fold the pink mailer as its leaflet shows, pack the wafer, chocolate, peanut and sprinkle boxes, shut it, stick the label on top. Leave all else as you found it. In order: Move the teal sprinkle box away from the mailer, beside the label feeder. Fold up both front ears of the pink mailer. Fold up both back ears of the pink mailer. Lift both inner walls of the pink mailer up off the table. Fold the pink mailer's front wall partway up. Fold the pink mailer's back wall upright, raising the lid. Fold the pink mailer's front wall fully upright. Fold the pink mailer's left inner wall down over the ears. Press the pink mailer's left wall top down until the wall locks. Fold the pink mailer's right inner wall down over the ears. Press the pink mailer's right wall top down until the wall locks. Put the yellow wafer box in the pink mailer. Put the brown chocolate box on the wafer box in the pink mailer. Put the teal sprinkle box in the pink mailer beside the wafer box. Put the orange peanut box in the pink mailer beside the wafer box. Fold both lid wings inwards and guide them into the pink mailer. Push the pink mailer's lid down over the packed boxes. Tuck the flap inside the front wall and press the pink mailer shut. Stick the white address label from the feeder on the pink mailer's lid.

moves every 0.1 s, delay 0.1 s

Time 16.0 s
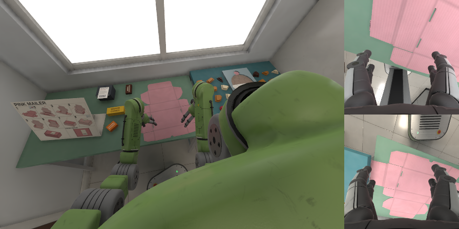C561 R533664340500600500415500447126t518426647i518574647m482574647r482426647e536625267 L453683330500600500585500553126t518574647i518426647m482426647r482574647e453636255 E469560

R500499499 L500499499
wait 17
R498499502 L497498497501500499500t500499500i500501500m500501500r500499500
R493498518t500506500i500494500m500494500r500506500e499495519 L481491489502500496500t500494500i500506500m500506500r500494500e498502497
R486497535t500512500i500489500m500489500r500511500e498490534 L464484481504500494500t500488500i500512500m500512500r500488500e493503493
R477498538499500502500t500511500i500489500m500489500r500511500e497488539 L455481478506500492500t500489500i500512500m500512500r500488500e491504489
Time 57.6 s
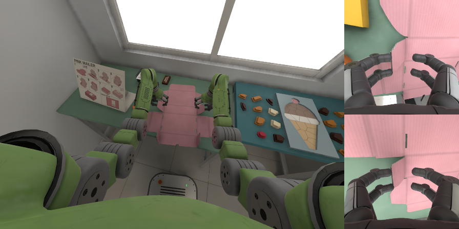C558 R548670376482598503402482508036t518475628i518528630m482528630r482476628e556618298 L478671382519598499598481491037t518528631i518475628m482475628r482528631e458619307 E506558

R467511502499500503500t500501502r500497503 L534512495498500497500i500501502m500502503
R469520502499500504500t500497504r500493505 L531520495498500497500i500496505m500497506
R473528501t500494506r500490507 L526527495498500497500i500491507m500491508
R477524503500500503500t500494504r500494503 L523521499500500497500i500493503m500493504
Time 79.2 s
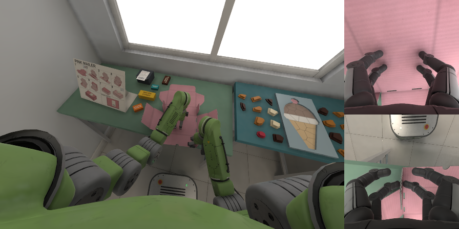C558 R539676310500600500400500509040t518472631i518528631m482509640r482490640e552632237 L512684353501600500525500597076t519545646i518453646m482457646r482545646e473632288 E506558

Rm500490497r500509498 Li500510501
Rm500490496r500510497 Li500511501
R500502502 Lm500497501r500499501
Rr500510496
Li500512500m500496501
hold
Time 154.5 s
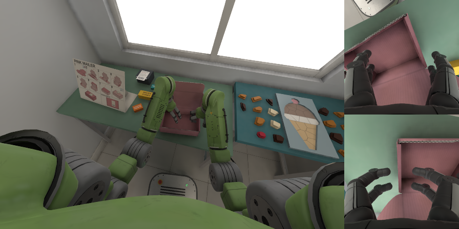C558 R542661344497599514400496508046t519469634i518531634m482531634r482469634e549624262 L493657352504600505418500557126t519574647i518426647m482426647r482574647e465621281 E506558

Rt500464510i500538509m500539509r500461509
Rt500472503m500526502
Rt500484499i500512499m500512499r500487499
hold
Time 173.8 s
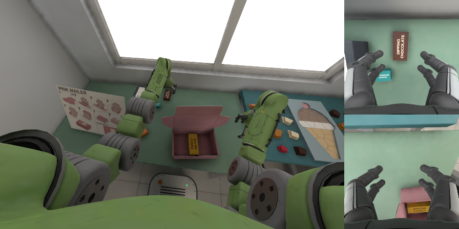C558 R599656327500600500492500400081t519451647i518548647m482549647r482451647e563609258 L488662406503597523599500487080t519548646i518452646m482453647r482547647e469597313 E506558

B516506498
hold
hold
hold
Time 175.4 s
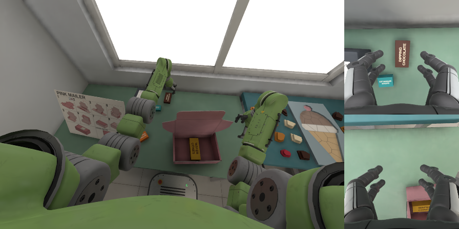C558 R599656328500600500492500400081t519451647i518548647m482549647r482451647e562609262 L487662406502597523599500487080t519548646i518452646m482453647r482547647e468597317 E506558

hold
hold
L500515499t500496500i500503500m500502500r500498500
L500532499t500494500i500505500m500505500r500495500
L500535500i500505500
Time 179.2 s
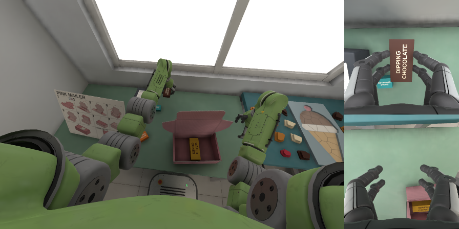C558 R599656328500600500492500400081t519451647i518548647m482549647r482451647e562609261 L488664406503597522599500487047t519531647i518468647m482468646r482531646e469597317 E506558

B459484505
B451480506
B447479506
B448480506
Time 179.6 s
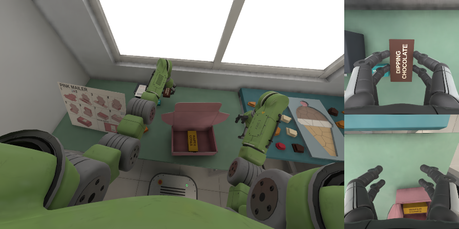C558 R600656326501600500492500400081t519451647i518548647m482549647r482451647e562609259 L488663405503597522599500487047t519531647i518468647m482468646r482531646e469598315 E506558

B454482506
B464485505
B477491503
B491497501
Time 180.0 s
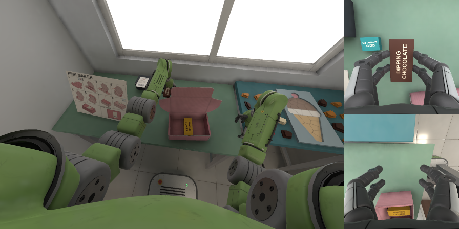C558 R599656329500600501492501400081t519451647i518548647m482549647r482451647e562609264 L488663408502597523599500488047t519531647i518468647m482468646r482531646e468597320 E506558

hold
hold
hold
hold
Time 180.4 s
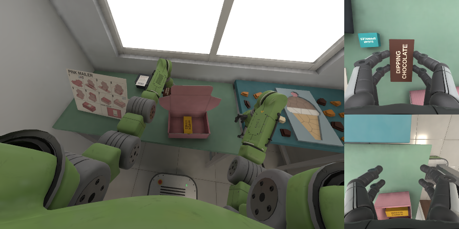C558 R599656328500600500492500400081t519451647i518548647m482549647r482451647e562609262 L488664407503598522599500488047t519531647i518468647m482468646r482531646e469597317 E506558

hold
hold
hold
L499500500
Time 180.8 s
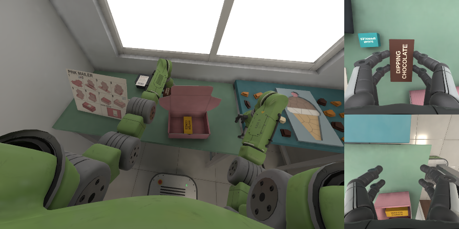C558 R599656328500600500492500400081t519451647i518548647m482549647r482451647e562609262 L488663407503597522599500487047t519531647i518468647m482468646r482531646e468598317 E506558

hold
L496499497
L480496488
L463495479500499500500
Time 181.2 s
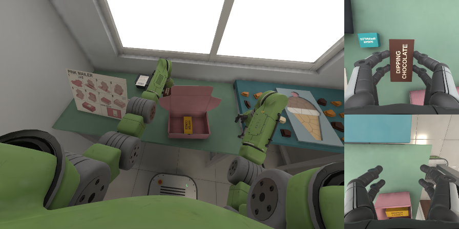C558 R599656328500600500492500400081t519451647i518548647m482549647r482451647e562609261 L488663406503597522599500487047t519531647i518468647m482468646r482531646e468598316 E506558

L456495474500498500500
L456495473499498500500
L460496471
L466497467499499500500
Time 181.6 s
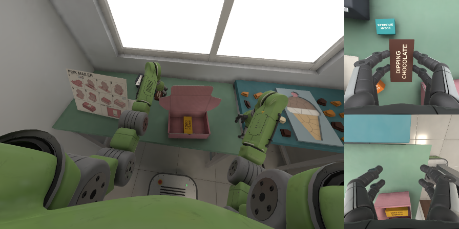C558 R599656328500600500492500400081t519451647i518548647m482549647r482451647e562609262 L471661396502597522599500489047t519531647i518468647m482468646r482531646e460606306 E506558

L473498462499498500500
L478497458
L483498454499499501500
L489499451499498501500
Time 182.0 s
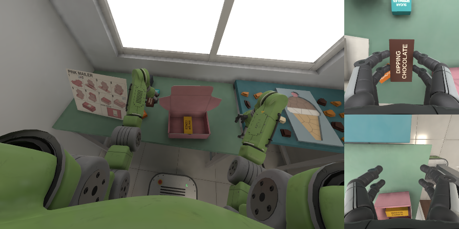C558 R599656328500600500492500400081t519451647i518548647m482549647r482451647e562609262 L459660380503597522600499491047t519531647i518468647m482468646r482531646e454612290 E506558

L494499451
L500498453498499500500
L509496457498498500500
L518494462
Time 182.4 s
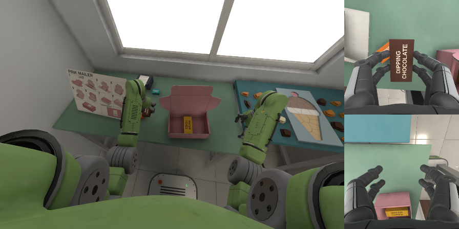C558 R599656328500600500492500400081t519451647i518548647m482549647r482451647e563609262 L457660360502598522600500493047t519531647i518468647m482468646r482531646e453616271 E506558

L529493466499499500500
L537492470499499500500
L541493476499499500500
L544495482500499500500
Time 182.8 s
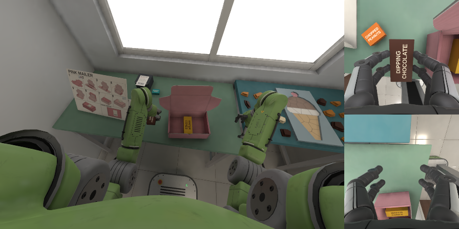C558 R599656328500600500492500400081t519451647i518548647m482549647r482451647e562609262 L469657345501598521600500495047t519531647i518468647m482468646r482531646e454617259 E506558

L547498488500498500500
L548499493
L549501497500499499500
L550502500
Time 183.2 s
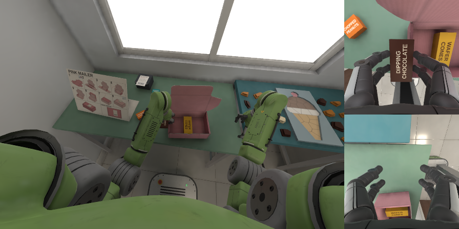C558 R599656329500600500492500400081t519451647i518548647m482549647r482451647e562609263 L489656340499598521600501498047t519531647i518468647m482468646r482531646e458617261 E506558

L550502501500499499500
L550502501501499499500
L550502501501499499500
L546502501
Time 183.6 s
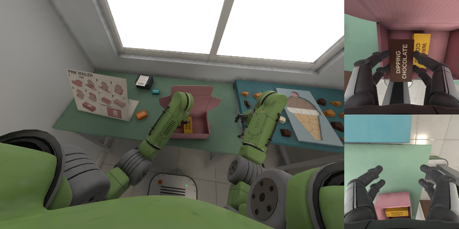C558 R599656328500600500492500400081t519451647i518548647m482549647r482451647e562609262 L511657341499598522600501500047t519531647i518468647m482468646r482531646e467617269 E506558

L528501500
hold
L499499499
hold
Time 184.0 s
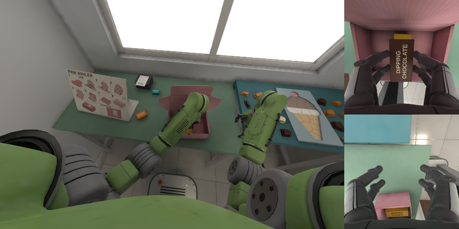C558 R599656328500600500492500400081t519451647i518548647m482549647r482451647e562609262 L524658342499598522600501500047t519531647i518468647m482468646r482531646e473616273 E506558

hold
hold
hold
hold
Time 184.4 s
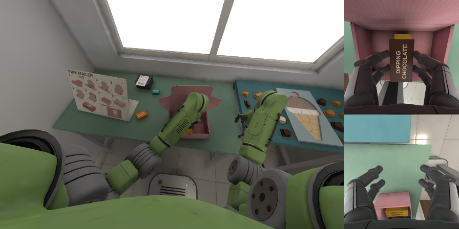C558 R599656328500600500492500400081t519451647i518548647m482549647r482451647e562609262 L524658342500598522600500500047t519531647i518468647m482468646r482531646e474616273 E506558

hold
hold
hold
L499511501501499499500
L499522502
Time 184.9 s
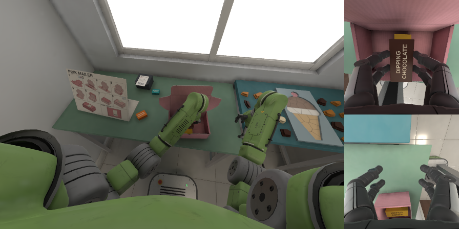C558 R599656328500600500492500400081t519451647i518548647m482549647r482451647e562609262 L524658342500597522600500500047t519531647i518468647m482468646r482531646e474616273 E506558

L498524501
L499521501
L499517500
L499512499
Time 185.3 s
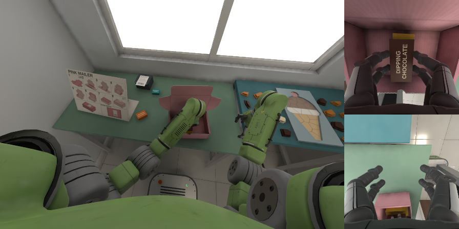C558 R599656328500600500492500400081t519451647i518548647m482549647r482451647e562609262 L524669343500597523600500501047t519531647i518468647m482468646r482531646e473620272 E506558

hold
L499501499
L499500499
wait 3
Lt500495499i500507499m500508499r500493499
Lt500501500i500501500m500501500r500499500
Li500499500m500499500r500501500
L499500499t500501500i500498500m500498500r500502500
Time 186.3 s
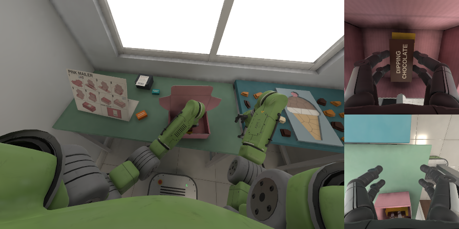C558 R599656328500600500492500400081t519451647i518548647m482549647r482451647e562609262 L524672343500597523600500501050t519533647i518467647m482467647r482533647e472621272 E506558

Lt500502500i500498500m500498500r500502500
Lt500503500i500497500m500497500r500503500
Lt500509500i500492500m500492500r500508500
Lt500510500i500491500m500491500r500509500
hold
Lm500496500r500504500
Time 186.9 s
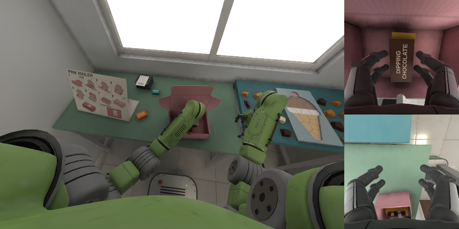C558 R599656328500600500492500400081t519451647i518548647m482549647r482451647e562609262 L524672343500597523600500501065t519541647i518460647m482460647r482540647e472621272 E506558

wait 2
Lr500501500
hold
L499495499
L499486498
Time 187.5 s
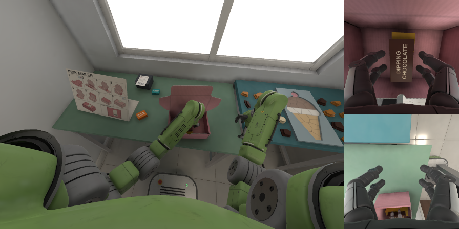C558 R599656328500600500492500400081t519451647i518548647m482549647r482451647e562609262 L524672343500597523600500501071t519544647i518456647m482457647r482544647e472621272 E506558

L497477497500499500500
L493468496500498500500
L483470497499494499500
L470480500498489499500
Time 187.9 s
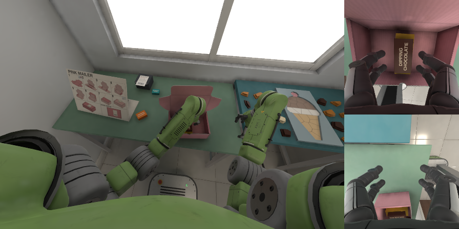C558 R599656328500600500492500400081t519451647i518548647m482549647r482451647e562609262 L522661342500597523600499503072t519544647i518456647m482457647r482544647e472618272 E506558

L459489502497485499500
L453494503497483498500
L450497503497482498500
L450497503497482499500
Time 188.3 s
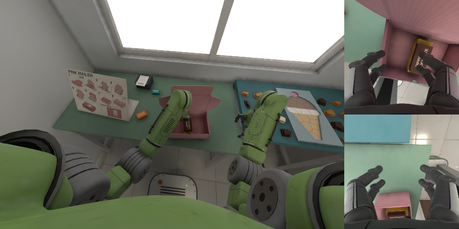C558 R599656328500600500492500400081t519451647i518548647m482549647r482451647e562609262 L504656342499598519597496526072t519544647i518456647m482457647r482544647e466617269 E506558

L450497503497482499500
Re500501500 L450497503497482499500e487495495
L450497504497482499500e488495497
Re500501501 L450497504497481498500e490496499
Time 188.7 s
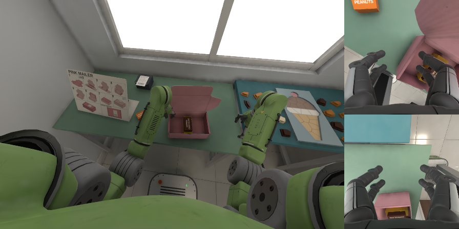C558 R599657328500600500492500400081t519451647i518548647m482549647r482451647e562610262 L483656344497599514586495551072t519544647i518456647m482457647r482544647e459617266 E506558

L450498503497481499500
L451497503498482499500
L453497504498482500500
L456497505498481500500
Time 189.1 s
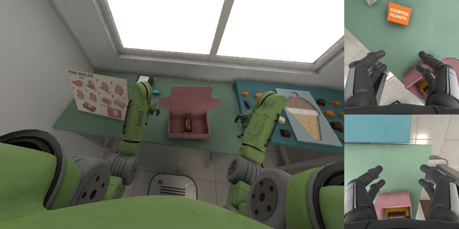C558 R599657328500600500492500400081t519451647i518548647m482549647r482451647e563611262 L461655345497600510568495573072t519544647i518456647m482457647r482544647e455616266 E506558

L468499512499482500500
L484502520499482501500
L499505529499482501500
L512507536499482501500
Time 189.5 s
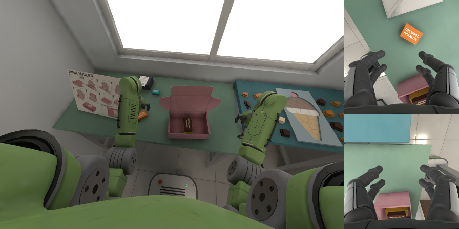C558 R599657329500600500492500400081t519451647i518548647m482549647r482451647e563611263 L450655352495600506545497589072t519544647i518456647m482457647r482544647e453615272 E506558

L520508540499482501500
L522508541500482501500
L522508541501482500500
L522508541501483500500
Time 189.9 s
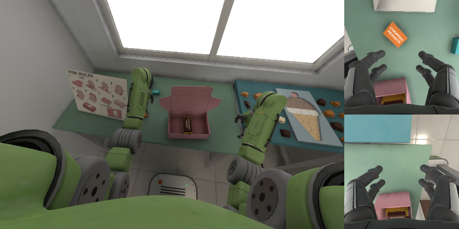C558 R599657328500600500492500400081t519451647i518548647m482549647r482451647e562611262 L457659369493600502519500598072t519544647i518456647m482457647r482544647e455614290 E506558

L522508541501486500500
L523508543501492501500
L519506534501497501500
L510502516
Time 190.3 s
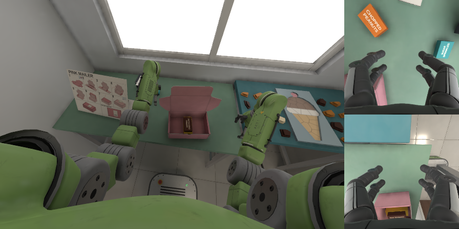C558 R599657328500600500492500400081t519451647i518548647m482549647r482451647e562611262 L466663388491600499501501600072t519544647i518456647m482457647r482544647e460608309 E506558

hold
hold
hold
L499500499
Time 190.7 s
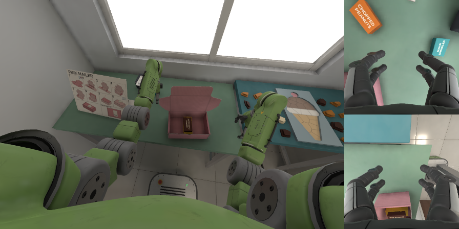C558 R599657328500600500492500400081t519451647i518548647m482549647r482451647e562611262 L467663390491600500501500600072t519544647i518456647m482457647r482544647e462605313 E506558

hold
L500501501
hold
hold
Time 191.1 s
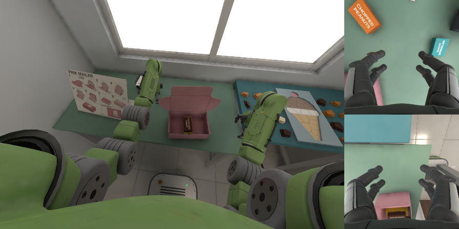C558 R599657328500600500492500400081t519451647i518548647m482549647r482451647e562611262 L467664390491600500501500600072t519544647i518456647m482457647r482544647e462605313 E506558

hold
B503501499
B512505498
B524511496
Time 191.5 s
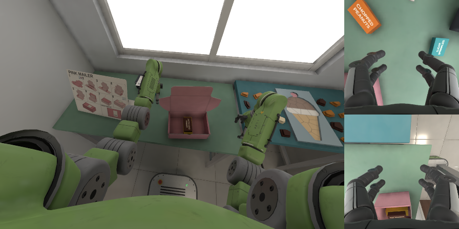C558 R599657329500600500492500400081t519451647i518548647m482549647r482451647e562611262 L467663391491600501501500600072t519544647i518456647m482457647r482544647e462605314 E506558

B534516494
B541519492
B544520492
B541519492
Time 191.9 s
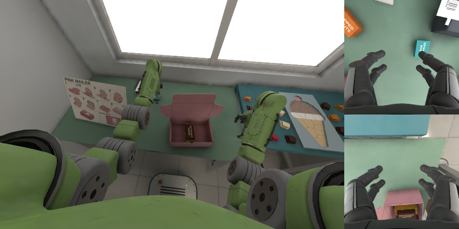C558 R599657329500600500492500400081t519451647i518548647m482549647r482451647e563611260 L467664391491600500501500600072t519544647i518456647m482457647r482544647e462605311 E506558

B534516493
B524511495
L501495493501500500500 B511505498
hold
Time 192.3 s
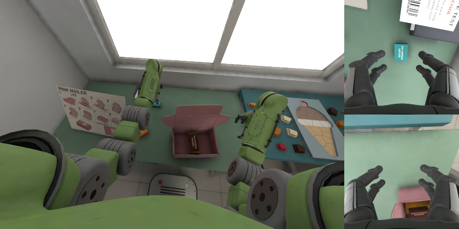C559 R600657327501600500492500400081t519451647i518548647m482549647r482451647e563610258 L468664389492600500502500600072t519544647i518456647m482457647r482544647e463605310 E506558

hold
L501498498
hold
hold
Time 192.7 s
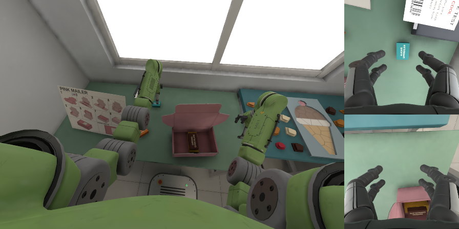C558 R599657329500600501492501400081t519451647i518548647m482549647r482451647e562611263 L467663391491600501501499600072t519544647i518456647m482457647r482544647e461606314 E506558

hold
hold
hold
hold
